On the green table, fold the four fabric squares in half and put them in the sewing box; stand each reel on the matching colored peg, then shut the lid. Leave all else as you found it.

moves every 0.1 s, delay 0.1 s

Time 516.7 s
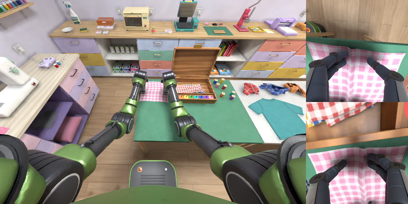C555 R531681405500600500493500400048t500468645i512533646m488533646e546637303 L482681409500600500504500600047t500532646i512468646m488468646e462634307 E500555

Rt500505500i500496500m500495500 Lt500495500i500505500m500505500
Rt500505500i500496500m500495500 Lt500495500i500504500m500505500
Ri500496500m500495500 Lt500495500i500504500m500505500
Rt500504500i500496500m500496500 Lt500494500i500504500m500505500
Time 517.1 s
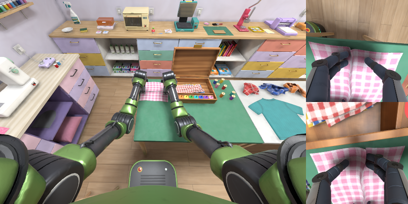C555 R531681405500600500493500400037t500474645i512529646m488528646e546637303 L482681409500600500504500600035t500525646i512473646m488473646e462634307 E500555

Rt500504500i500496500m500496500 Lt500494500i500504500m500505500
Rt500504500i500496500m500496500 Lt500494500i500504500m500505500
Rt500504500i500496500m500496500 Lt500494499i500504500m500505500
Rt500504500i500496500m500496500 Lt500494499i500504500m500504500
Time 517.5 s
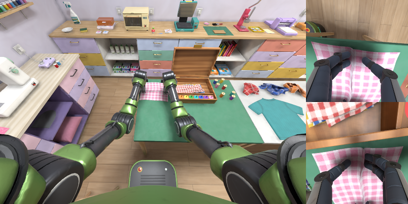C555 R531681405500600500493500400030t500477645i512525646m488524646e545637303 L482681409500600500504500600025t500520646i512477646m488478646e462634307 E500555

Rt500504500m500496500 Lt500495500i500504500m500505500
Rt500504500i500496500m500496500 Lt500496500i500504500
Rt500504500m500496500 Lt500496500i500504500m500505500
Rt500504500i500496500m500496500 Lt500495500i500504500m500505500
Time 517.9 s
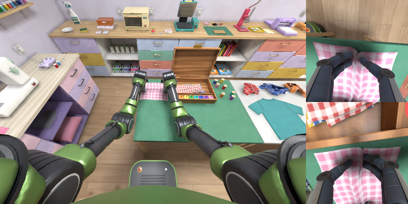C555 R531681405500600501493501400022t500482645i512521646m488520646e545638303 L482681409500600500505500600015t500514645i512482646m488482646e462634307 E500555

Rt500504500m500496500 Lt500495500i500504500m500505500
Rt500504500i500496500m500496500 Lt500495500i500504500m500505500
Rt500504500m500496500 Lt500495500i500504500m500505500
Rt500504500i500496500m500496500 Lt500495500i500504500m500505500
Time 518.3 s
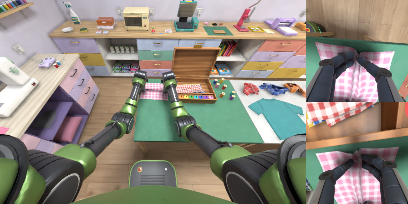C555 R530681405500600501493501400014t500486645i512517646m488516646e545638303 L482681409500600500505500600005t500508646i512486646m488486647e462634307 E500555

Rt500504500m500496500 Lt500495500i500504500m500505500
Rt500504500i500496500m500496500 Lt500495500i500504501m500506500
Rt500504500m500496500 Lt500495499i500505500m500506499
Rt500504500i500496500m500495500 Lt500499499i500506500m500502499
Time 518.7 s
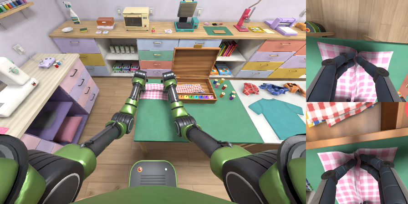C555 R530681405500600501493501400006t500490645i512513646m488513646e545638303 L482681409500600501505499600001t500506647i512488648m488489648e462634307 E500555

Rt500504500 Li500507499m500502499
Rt500505500i500496500m500495500 Li500508499
Rt500505500i500496501m500495500 Li500508499
Rt500505500m500495500 Lt500492497i500506498m500506498
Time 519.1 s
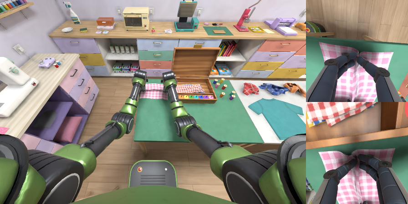C555 R530681405500600501493501400000t500493646i512510646m488509647e545637303 L482681409500600501505499600001t500508646i512492648m488489647e462634307 E500555

Rt500501500i500495500m500494500 Lt500480489i500515492m500516493
Ri500494499m500494499 Lt500469480i500524486m500525487
Ri500493499m500498499 Lt500466476i500528484m500528485
Ri500493499
Rt500502499i500493499
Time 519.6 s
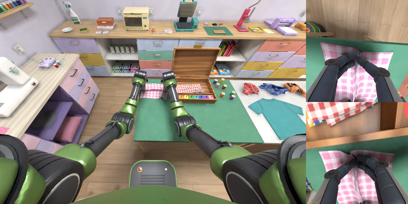C555 R530681406500600501493501400000t500492647i512506648m488507647e545637303 L482681409500600501504499600000t500507646i512492647m488489647e462634307 E500555

Rt500515493i500489495m500488495
Rt500526484i500481489m500479490
Rt500535475i500474483m500472484
Rt500534476
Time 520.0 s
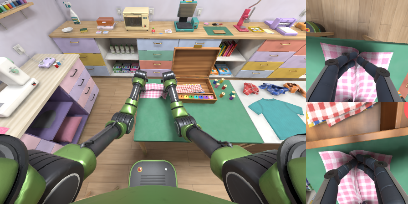C555 R530681405500600501493501400000t500493646i512506647m488505646e545637303 L483681409500600501504499600000t500507646i512492647m488489647e462634307 E500555

Rm500474485 Li500528484
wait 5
R501501498 L499500499
R501499498 L499498499
R501495499 L499494499
R500491499 L500490499
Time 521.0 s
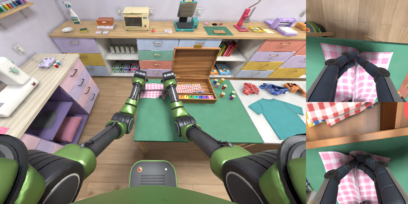C555 R530681405500600501493500400000t500494645i512506647m488505646e545638303 L482681408500600500504500600000t500507646i512492647m488490647e462634307 E500555

R500485499 L500484499501499500500
R500481498501500500500 L500480498501498500500
R500478498502500500500 L500479498502498500500
R499477499 L500478498502498500500
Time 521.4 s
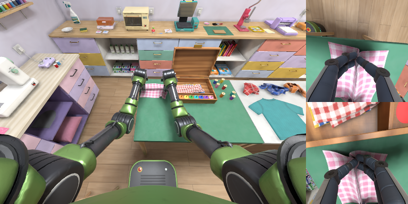C555 R530676405500600501493501400000t500494645i512505647m488504646e545637303 L482676408500600501503499600000t500507646i512492647m488490647e462634306 E500555

R499477499502500500500 L500478498502499500500
R499478499502500500500 L500478497502499500500
R499478499503500500500 L499478497502499500500
R499478499 L499478496502499500500
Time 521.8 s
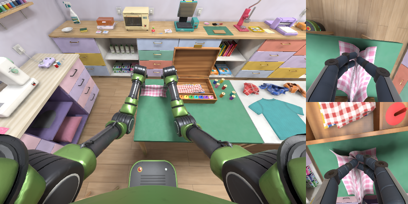C555 R530668405500600504493504400000t500494645i512505647m488504646e545637303 L482668408500600504501496600000t500507646i512492647m488490647e462634306 E500555

R499478499502500500500 L499478497503499500500
R499478499502500500500 L499479497503499500500
R499478499503500500500 L499478497503498500500
R499477498503500500500 L499478497
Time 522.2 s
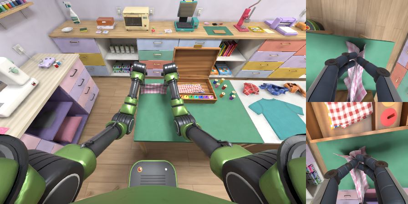C555 R530660405500600507493507400000t500494645i512505647m488504646e545636304 L482660407500600507500493600000t500507646i512492647m488490647e462634306 E500555

R500478498503500500500 L500478497502499500500
R500478498 L500479497502499500500
R499479498502500500500 L499478496503499500500
R499478498503500500500 L499478496503499500500
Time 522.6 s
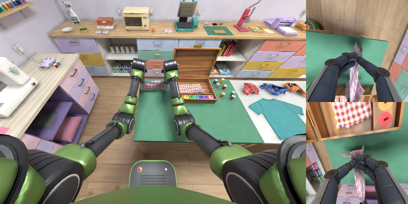C555 R530652405500599510493510401000t500494645i512505647m488504646e544635305 L482652406500599510498490599000t500507646i512492647m488490647e463634307 E500555

R499478498503500500500 L499478496503499500500
R500477498503500500500 L500478496503500500500
R500478498503500500500 L500479496503500500500
R500479498503500500500 L499479496503500500500
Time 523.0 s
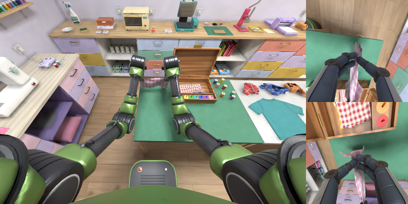C555 R529644404500599514493514401000t500494645i512505647m488504646e544634306 L482644405500599514497486599000t500507646i512492647m488490647e463633307 E500555

R500482498t500532478 L499482497
R500485498502500499500 L499485497502500500500
R500490498 L500490498
R500493498 L500493498
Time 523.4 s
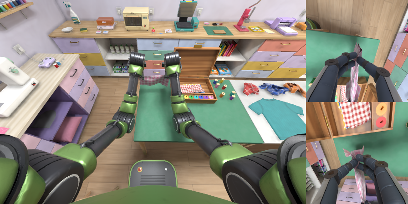C555 R529638404500599516493516402000t500494645i512505647m488504646e543634307 L481639405500599516497484599000t500507646i512492647m488490647e463633307 E500555

hold
R500498499
hold
hold
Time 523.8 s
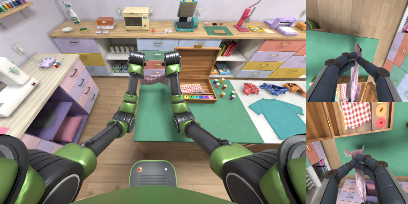C555 R529637404500599517493517402000t500494645i512505647m488504646e543633307 L482637405500599517497483598000t500507646i512492647m488490647e464633307 E500555

hold
hold
B500496500
B500486500
B500474500
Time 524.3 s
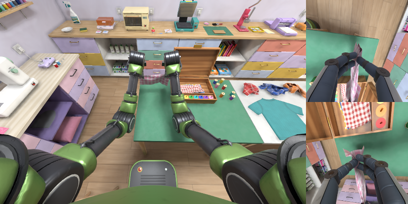C555 R530637404501599517493517402000t500494645i512505647m488504646e545633307 L482637405501599517497483598000t500507646i512492647m488490647e465633308 E500555

B500464499
L506498499 B500454499
B499446499
B499441499
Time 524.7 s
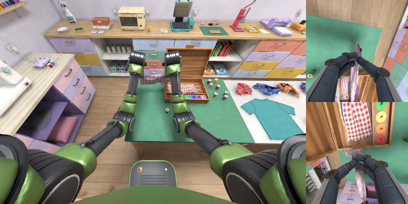C555 R530637404501599517493517402000t500495645i512505647m488504646e544633307 L482637404500599517497483599000t500507646i512492647m488490647e464632307 E500555

B500438499
B500436499
B499436499
B499438499
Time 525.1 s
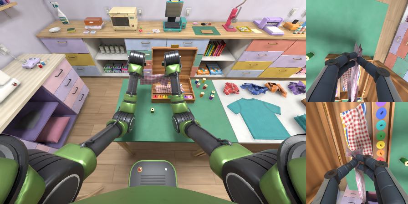C555 R529637404500599517493517402000t500495645i512505647m488504646e543633307 L481637405500599517497483599000t500507646i512492647m488490647e463633307 E500555

B500443499
B500449499
B500458499
B500467499
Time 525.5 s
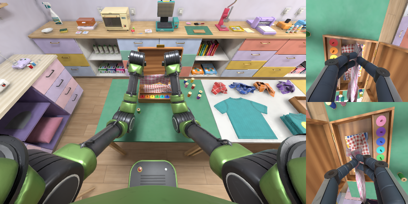C555 R529637404500599517493517402000t500495645i512505647m488504646e542633307 L481637405500599517497483598000t500507646i512492647m488490647e462633308 E500555

B500478499
B500489500
hold
hold
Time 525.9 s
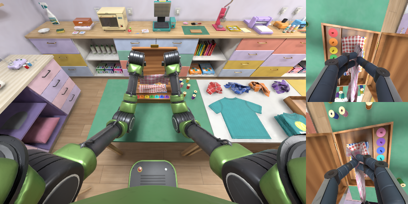C555 R528637404500599517493517402000t500495645i512505647m488504646e541633307 L481637405500599517497483598000t500507646i512492647m488490647e462633308 E500555

hold
hold
hold
hold
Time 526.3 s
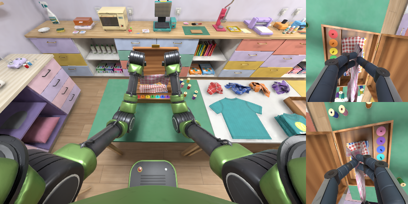C555 R529637404501599517493517402000t500495645i512505647m488504646e543633307 L482637405500599517497483598000t500507646i512492647m488490647e464633308 E500555

hold
hold
hold
R500500500 L500500500
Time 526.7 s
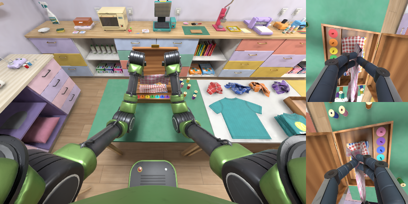C555 R529637404500599517493517402000t500495645i512505647m488504646e543633307 L482637405500599517497483598000t500507646i512492647m488490647e464633308 E500555

R500502502 L500502502
R500504506501500500500 L500504506501500500500
R500507510 L499507509
R500510514 L499510513502500500500
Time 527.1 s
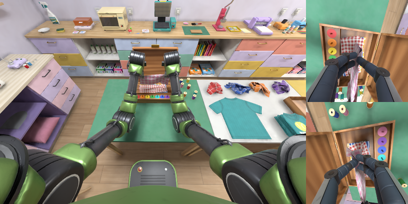C555 R529638406500598517493517402000t500495645i512505647m488504646e543633307 L482638406500598518497482598000t500507646i512492647m488490647e463632308 E500555

R499513517502500500500 L499513517
R499515521 L499516521502500500500
R499517524502500500500 L500517523
R500517526 L500518525502500500500
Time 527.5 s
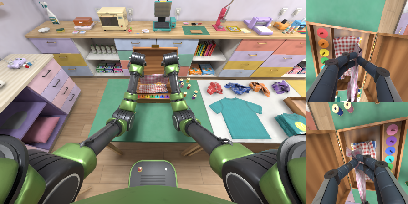C555 R529644414501598519493519402000t500495645i512505647m488504646e543631310 L481644414500598519497481598000t500507646i512492647m488490647e463630310 E500555

R500517527502500500500 L499517526
R500516525 L499516525
R500513522 L499513522
R500510518 L500510517
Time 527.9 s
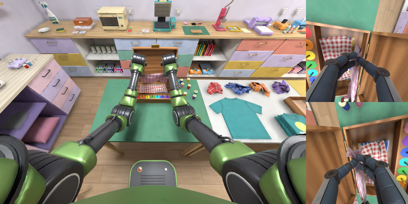C555 R529650424501598520493520402000t500495645i512505647m488504646e543626314 L481651424500598520497480598000t500507646i512492647m488490647e463625314 E500555

R500507514 L500507513
R500505509 L500505509
R500503505 L500503506
R500503502 L500503502
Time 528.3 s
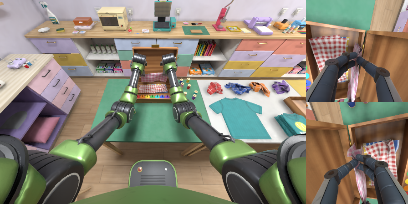C555 R529653428501598520493520402000t500495645i512505647m488504646e543622316 L481653428500598520497480598000t500507646i512492647m488490647e463622317 E500555

R500503499 L500503500501500500500
R500504497 L500504497
R500506494 L500506494
R500506491 L500506491
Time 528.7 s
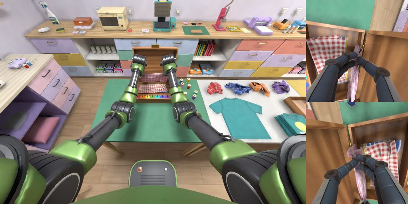C555 R529655428501598520493520402000t500495645i512505647m488504646e543623316 L481655428500598521497479598000t500507646i512492647m488490647e463623316 E500555

R501505489 L500506489
R501504488 L500504488
R501505487 L499505487
R500505487 L499505487
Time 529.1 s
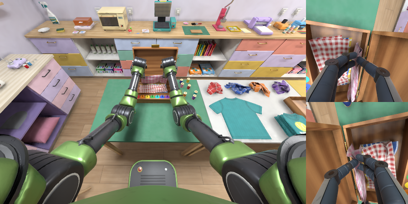C555 R529657424501598521493521402000t500495645i512505647m488504646e543627312 L481657424500598521497479598000t500507646i512492647m488490647e463627313 E500555

R500506487499500500500 L500506487499500500500
R500506488 L500507488
R500508488499500500500 L500507489
R500508489 L500508489499500500500
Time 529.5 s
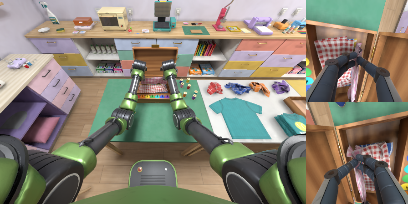C555 R529659420501598520493520402000t500495645i512505647m488504646e544630310 L481660421500598520497480598000t500507646i512492647m488490647e463630311 E500555

R500508489499500500500 L500508489
R500508489 L499508488
R500508488499500500500 L499509488499500500500
R500508489 L500508489
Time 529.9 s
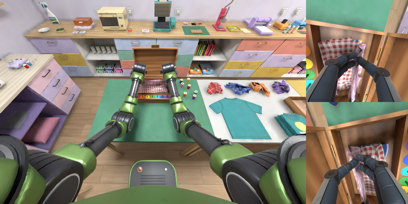C555 R529663416501598519493519402000t500495645i512505647m488504646e544634306 L481663416501598519497481598000t500507646i512492647m488490647e462634307 E500555

R501508489499500500500 L500509489
R501508489 L500508489
R500509489499500500500 L500508489499500500500
R500509489 L500509489
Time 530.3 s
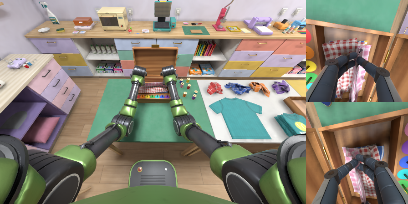C555 R529666412501598518493518402000t500495645i512505647m488504646e544637303 L481667413501598518497482598000t500507646i512492647m488490647e461637303 E500555

R500508490499500500500 L500508490499500500500
R500508489 L500509490
R500508489499500500500 L500508489498500500500
R500508489498500500500 L500508489
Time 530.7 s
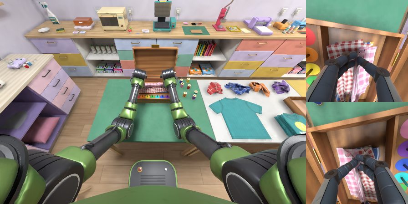C555 R529670409501599517493517402000t500495645i512505647m488504646e545640300 L481670409501599517497483599000t500507646i512492647m488490647e461639301 E500555

R500508489 L500507489498500500500
R500507490498500500500 L500508490
R500507490 L500507490499500500500
R500505492499500500500 L500505492499500501500
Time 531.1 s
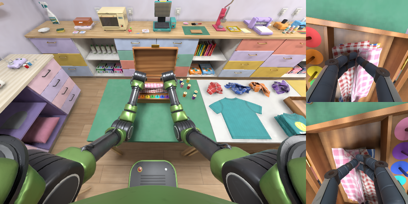C555 R529673405501599514493514401000t500495645i512505647m488504646e545641298 L481673406501599515497485599000t500507646i512492647m488490647e461641298 E500555

R501504494499500500500 L500503494
L500501497499500500500
hold
hold
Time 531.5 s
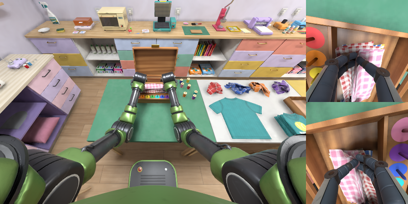C555 R529674404501599514493514401000t500495645i512505647m488504646e545642297 L481674404500599514497486599000t500507646i512492647m488490647e461641298 E500555

hold
Rt500531478i500475485m500476486 Lt500467477i500527485
Rt500521486i500483490m500485491 Lt500476484i500519489m500519490
Rt500501496i500501497m500502498 Lt500497495i500502496m500503497
Rt500486501i500513500m500515501 Lt500512499i500490499m500492499
Rt500483502i500515501m500517502 Lt500514500i500487500m500489500
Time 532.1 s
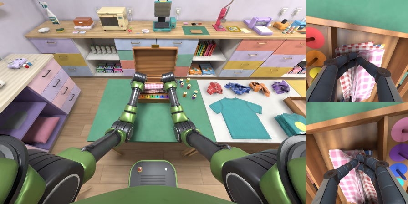C555 R529674404501599514493514401000t500492643i512508645m488507645e545642297 L481674404500599513497487599002t500509644i512491645m488490645e461641298 E500555

Rt500484503i500515502m500516502 Lt500516502i500486502m500488502
Rt500493501i500507501m500507501 Lt500507501i500494501m500494501
Rt500499500i500502500m500502500 Lt500501500
Li500501500
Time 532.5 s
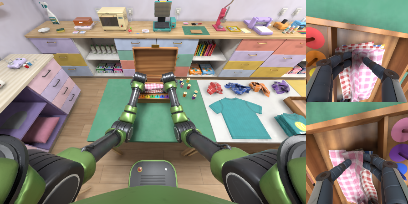C555 R529674404501599514493514401025t500478646i512521647m488521647e545642297 L481674404500599513497487599026t500522645i512479647m488479647e461641298 E500555

Ri500499500m500499500 Lt500499500m500501500
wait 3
R500497498 L499497498
R500494497 L499494497
R500489496 L499490496
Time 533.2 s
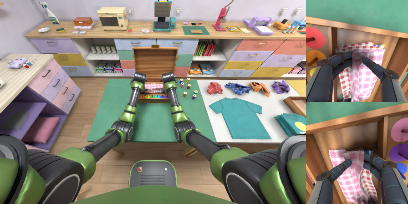C555 R529674404501599513493513401024t500479646i512520647m488520647e545642297 L481674404500599514497487599024t500521645i512480647m488480647e461641298 E500555

R500485495 L499486495
R500482494 L500482494
R501481494 L500481494
R501481495 L500481495
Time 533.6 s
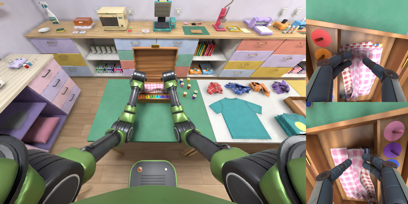C555 R529668403501599514493514401024t500479646i512520647m488520647e545642297 L481669403500599514497486599024t500521645i512480647m488480647e461642297 E500555

R500481496 L499481496
R500482496 L499481496
R500482496 L499482496
R500486497 L500486496
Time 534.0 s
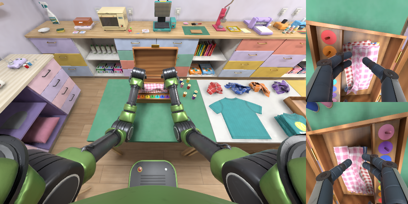C555 R529661401500599514493514401024t500479646i512520647m488520647e545641298 L481661401500599514497486599024t500521645i512480647m488480647e461641298 E500555

R500490498 L500490497
R500495498
hold
hold
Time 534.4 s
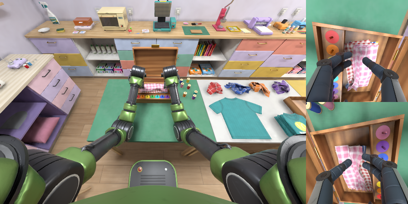C555 R529659401500599514493514401024t500479646i512520647m488520647e545641298 L481659401500599513497487599024t500521645i512480647m488480647e461641299 E500555

hold
R500500500t500506500i500495500m500494500 L500499501t500492500i500505500m500505500
R500500502 L501500502501500500500t500490500
R499502505501500500500t500506500i500495500m500494500 L502502505t500495500i500505500m500505500
R498503508t500505500i500495500m500494500 L503504508502500500500t500496500i500505500m500505500
R496505510502499500500t500504499i500497499m500497499 L504504510t500499500i500502500m500502500
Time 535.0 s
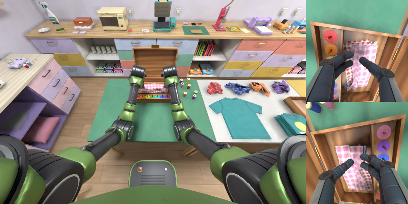C555 R529659402501599514493514401014t500484646i512516647m488515647e545641299 L481660402500599514497486599012t500514645i512484647m488485647e461640299 E500555

R496505512502499500500t500513494i500490496m500490496 L504505511502500500500t500492497i500506498m500505498
R496506512502499500500t500504499i500497499m500497499 L504505511502500500500t500499500i500503500m500503500
R496505511502500500500t500508497i500493498m500493498 L504505512502500500500t500494497i500506498m500505498
R496505511503500500500t500494503i500502502m500503502 L504505512502500500500t500489494i500510496m500510496
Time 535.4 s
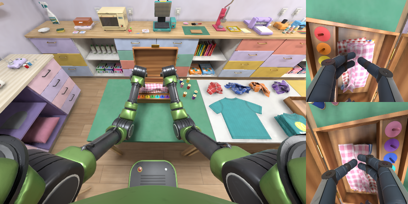C555 R528662407501599516494516401000t500493643i512509645m488508645e544639301 L483662407500599516497484599003t500510644i512489646m488489646e462638301 E500555

R496505511 L504505512502500500500t500502502i500499501m500500501
R497506512502499500500 L504505511503500500500t500506503m500497502
R497506512502499500500 L504506511
R497507511 L504507511502500500500i500498501
